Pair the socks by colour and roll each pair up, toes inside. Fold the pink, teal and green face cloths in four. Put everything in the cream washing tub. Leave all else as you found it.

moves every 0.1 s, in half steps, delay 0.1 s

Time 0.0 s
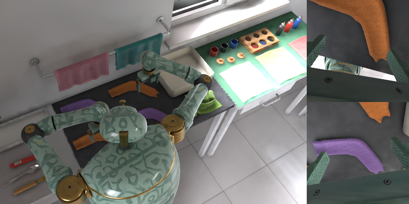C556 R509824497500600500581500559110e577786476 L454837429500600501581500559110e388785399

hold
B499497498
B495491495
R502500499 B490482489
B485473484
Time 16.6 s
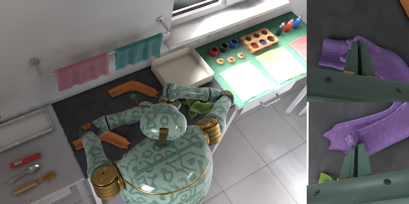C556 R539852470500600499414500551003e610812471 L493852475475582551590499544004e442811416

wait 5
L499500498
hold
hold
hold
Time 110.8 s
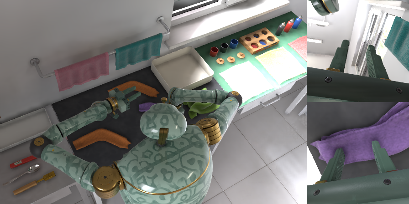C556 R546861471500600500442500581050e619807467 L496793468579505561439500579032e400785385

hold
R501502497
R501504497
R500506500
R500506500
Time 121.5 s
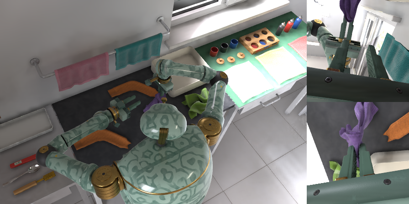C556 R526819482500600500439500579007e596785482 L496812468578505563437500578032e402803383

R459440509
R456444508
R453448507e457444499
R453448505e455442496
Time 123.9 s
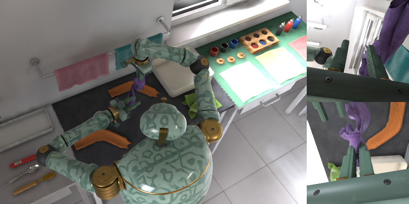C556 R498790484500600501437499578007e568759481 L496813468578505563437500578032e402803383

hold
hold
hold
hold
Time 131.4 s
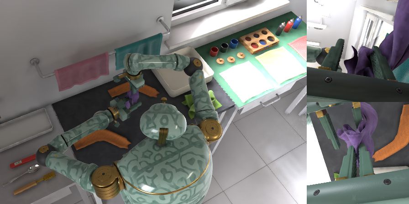C556 R491799470500600500437500578007e561762481 L496813468578506563437500578048e402803383

R502502495498500501500 L499500498500500500492
R502504495
R502504495 L502498499500500500490
R504502494
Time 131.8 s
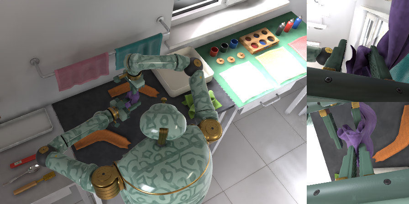C556 R491800469500600500437500578007e561763481 L496813468578506563437500578040e402803383

R504500494 L502498499500500500490
R506498493
R505498492 L500500500502500499490
R505500492
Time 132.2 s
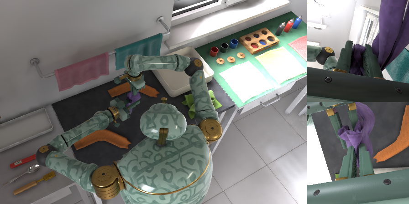C556 R492800468500600500437500578007e562763482 L496813468578506563437501578020e402803383

R504500494 L499500498500500500490
R504498494
R506498493
hold
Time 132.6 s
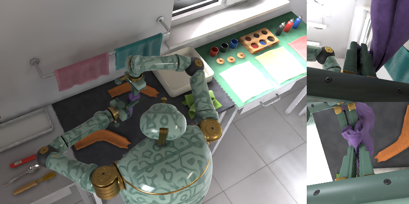C556 R493800467500600500437500578007e562763482 L496813468578505563437500578006e402804383

hold
hold
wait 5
R496500501
R494502507e492510501
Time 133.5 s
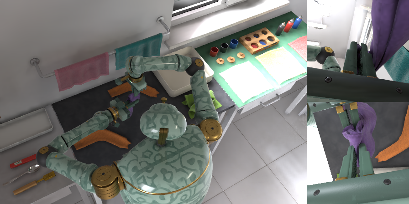C556 R493800466500600499437500578007e563762482 L496813468578505563437500578006e402804383

R491504510
R487506511502498499500
R485506512
R485508512
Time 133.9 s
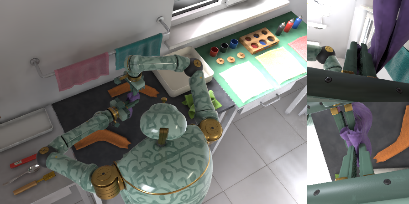C556 R491801468500600500437500578007e561764482 L496813468578505563437500578006e402805383

R488512513
R489512511500500500496 L502498499
R492508507500500500497
R495504504500500500508
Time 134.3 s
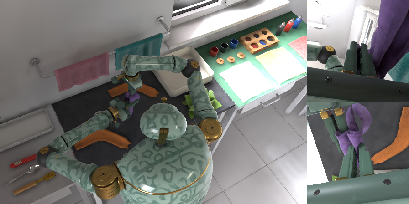C556 R488804471500600500437500578006e558766482 L496813468578505563437500578006e402804383

hold
R498500501501500502508
hold
R501498502501500502507
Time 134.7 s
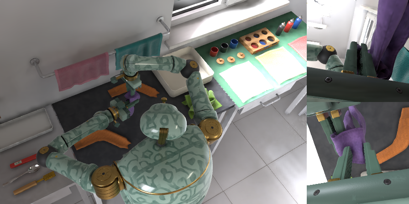C556 R487804472500600500437500577022e558767482 L496813468578505563437500578006e402804383

R505492502500500504500
R512484504502500510506
R517478506502500516500
R523474509502500521509
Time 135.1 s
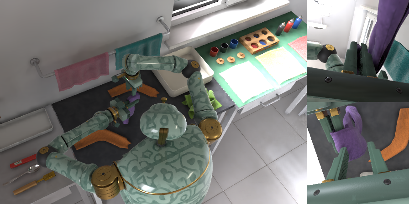C556 R488803472497600500437498577035e560767482 L496813468578505563437500578006e402804383

R527474509502498523500
R531476508501498525515
R541480506499496526500
R548486503500496528517
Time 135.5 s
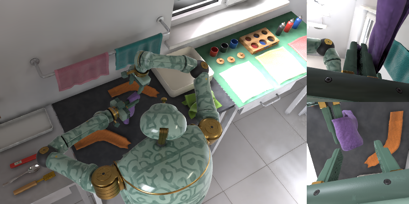C556 R493798474480598502437486577059e572771484 L496813468578505563437500578006e402804383

R555490503500496528500e585550499
R554492501498494529508
R545492500498494522500
R534494500499496515500
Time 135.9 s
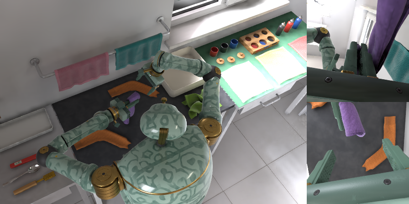C556 R504796475460592500439473575084e589780484 L496813468578505563437500578006e402804383

R517496500499498509500
hold
R500500500
hold
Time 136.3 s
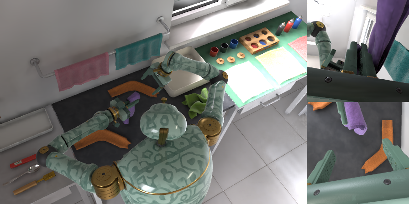C556 R508795475452588499440469574084e597784482 L496813468578505563437500578006e402804383

hold
hold
L499500498506500504500
L499498498528502523500
L501498497553502544500
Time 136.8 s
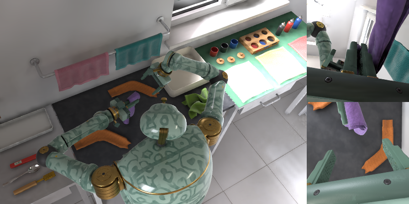C556 R508795475453588498440469574084e597784482 L496813468578505563437499578006e402804383

L502498499568504555500e499492503
L502498499571506556500e505530492
L501500497571506556500
L501498497569504557500e500504500
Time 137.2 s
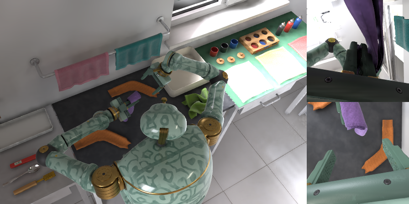C556 R508795475453588498440469574084e597784482 L496813468578505563450445567005e402804383

L502498499571504556500
L502498499571504556500
L501500497571504556500
L501500497569504557500
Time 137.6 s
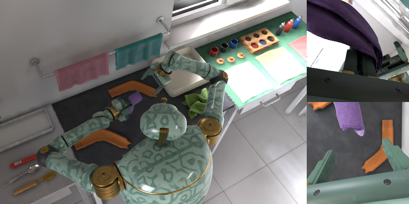C556 R508795475453588498440469574084e597784482 L496813468577505563483406529005e402804383

R501498497 L499498498569504557500
L502498499571506556500
L502500499571506556500
L502500499569504557500
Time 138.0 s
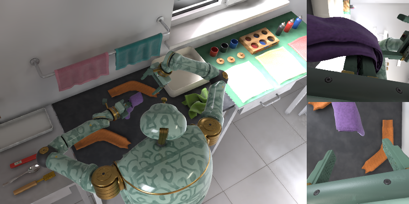C556 R508795475453588498440469574084e597784482 L496813468578505563523405479005e402804383

L499500498569504557500
L499498498571504556500
L499500498571504556500
L501500497569504557500
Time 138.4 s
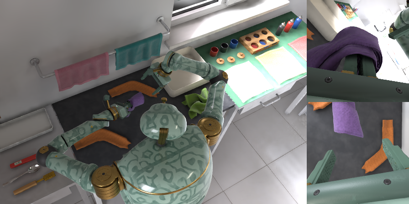C556 R508795475453588498440469574084e597784482 L496813468578505563554444438005e402804383

L501500497569504557500
L502498499571506556500
L500500500571506556500
L500500500565504552500
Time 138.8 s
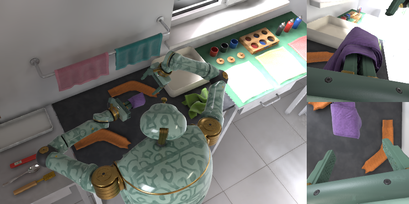C556 R508795475453588498440469574084e597784482 L496813468577505563563506422005e402804383

L499500498540502532500
L501498497
L502498499503500503500
hold
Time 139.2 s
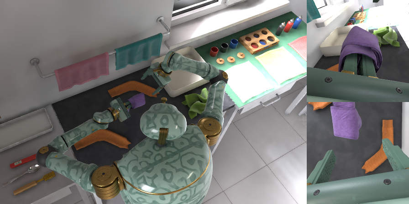C556 R508795475453588498440469574084e597784482 L496813468578505563555544429005e402804383

L502500499500500500500
L499500498
L499498498
hold
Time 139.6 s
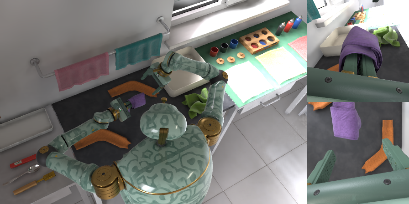C556 R508795475453588498440469574084e597784482 L496813468577505563555544429005e402804383

hold
hold
hold
hold
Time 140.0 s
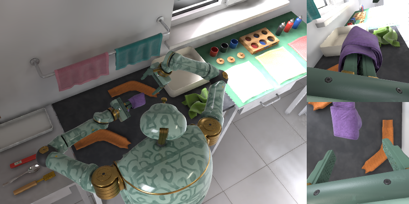C556 R508795475453588498440469574084e597784482 L496813468577505563555544429005e402804383

hold
hold
hold
hold
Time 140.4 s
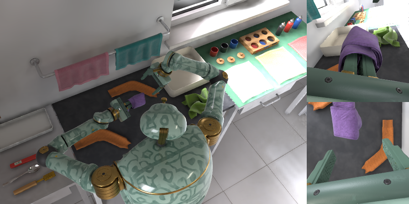C556 R508795475453588498440469574084e597784482 L496813468577505563555544429005e402804383

hold
hold
hold
hold
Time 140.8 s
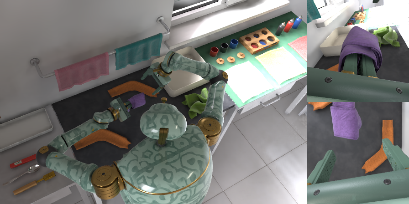C556 R508795475453588498440469574084e597784482 L496813468577505563555544429005e402804383

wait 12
L502500499525502520500
L502500499550504541500
L499500498562504549500
L499498498562504551500
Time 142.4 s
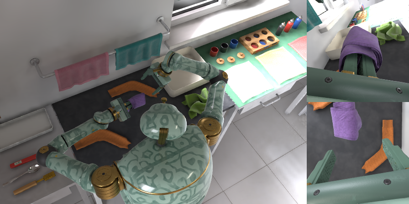C556 R508795475453588498440469574084e597784482 L496813468578506563546562437005e402803383

L499498498562504549500
L502500499562504549500
L500500500562504549500
L500500500562504551500
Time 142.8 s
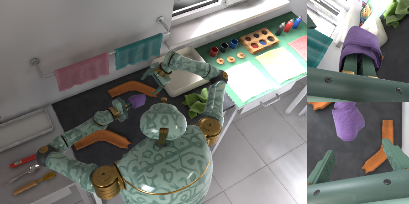C556 R508795475453588498440469574084e597784482 L496813468577505563516595472005e402803383

L500500500562506551500
L501498497562506549500
L501498497561504547500
L500500500562504549500
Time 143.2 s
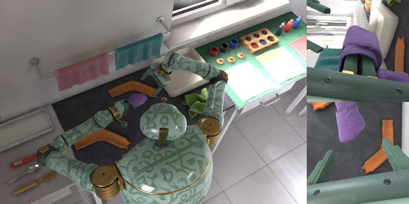C556 R508795475453588498440469574084e597784482 L496813468578506563479596517005e402803383

L500500500562504549500
L500498500562504549500
L501498497562504549500
L499500498562506549500
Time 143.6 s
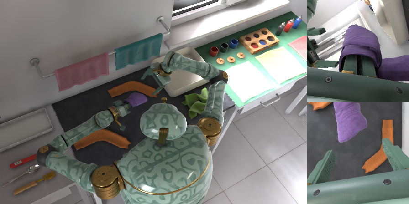C556 R508795475453588498440469574084e597784482 L496813468577505563450566556005e402803383

L500500500562506551500
L500500500558504546500
L502498499537502529500
hold
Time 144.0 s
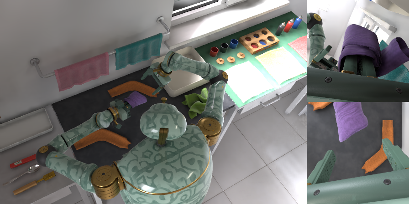C556 R508795475453588498440469574084e597784482 L496813468577505563437516576005e402803383

hold
L499500498500500500500
hold
hold
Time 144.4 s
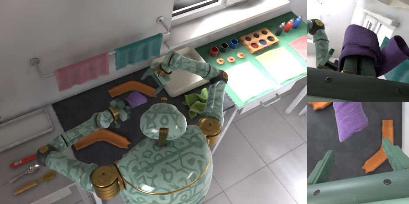C556 R508795475453588498440469574084e597784482 L496813468577505563437509577005e402803383

L502498499
hold
hold
hold
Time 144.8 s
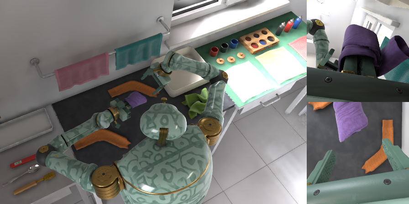C556 R508795475453588498440469574084e597784482 L496813468577505563437509577005e402803383

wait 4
R501502502496500501500 L499498498484500487500
R502506506491498505494 L499498498466498472500
R505510509486498508500 L500500500457496465500
R506514510481496512488 L502500499457496467500
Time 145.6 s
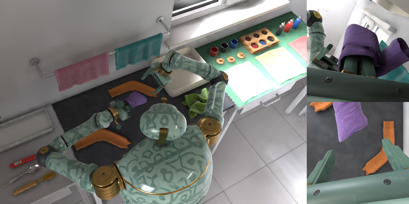C556 R509796476451587494440471574078e598785482 L495813468578505563438529573005e402804383

R508518514476494516500 L502498499457498467500
R509520518472494517494 L502498499457498465500
R509522518470492518500 L502498499457496465500
R508522516470492518495 L501500497459496466500
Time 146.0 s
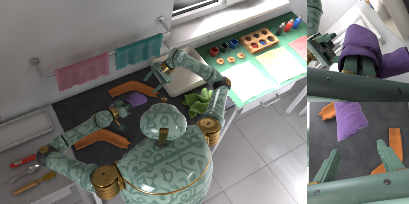C556 R510800479442578477440478577066e603793480 L496813468578506563449564557005e402803383

R506524515470494518500 L499498498459496466500
R502528510469494520500 L499498498457498465500
R494534507469496520500 L500498500457498465500
R490540502471496520497 L502500499457496465500
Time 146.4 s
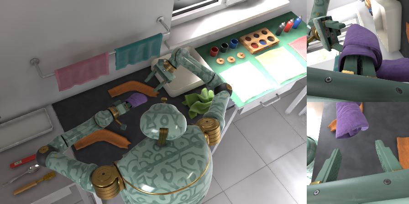C556 R511805482434562458438486578061e606802476 L496813468578505563467588533005e402803383

R484546498471496520500 L502500499457496467500
R481546496472498521500 L501498497459498466500
R480548497470498522500 L499498498459498464500
R481548496472498521500 L500498500457496467500
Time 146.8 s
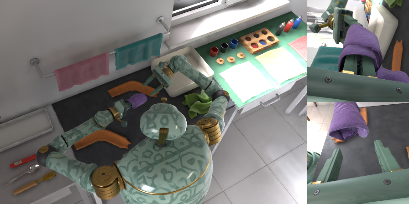C556 R507815482427541446438493578058e605813473 L496813468578505563491600503005e402803383

R483544496475498518500 L500500500457496467500
R486536497478498515500 L501498497457498465500
R489526498485500510500 L499498498457498465500
R493518498490500508500 L500498500460498468500
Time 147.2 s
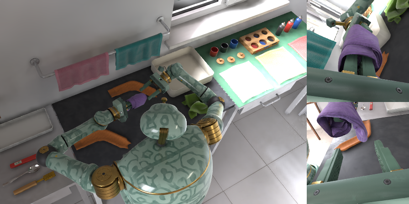C556 R504824482424521439437500578058e602823469 L496813468578505563516595472005e402804383

R497508499 L502500499475498480500
hold
hold
L499498498
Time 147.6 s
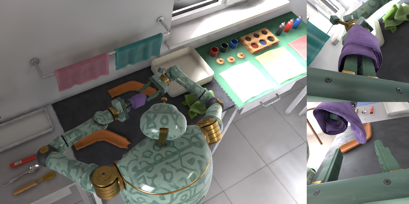C556 R503826482423517438438500578058e600826468 L496813468578505563527587459005e402804383

hold
hold
hold
hold
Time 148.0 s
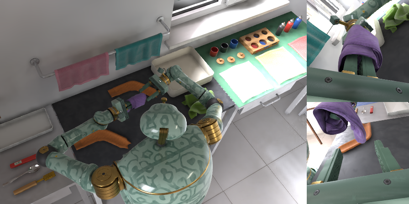C556 R503826482423518439438500578058e600826468 L496813468578505563527587459005e402804383

L502498499467498474500
L502498499435496448500
L500498500420494436500
L499498498419494435500
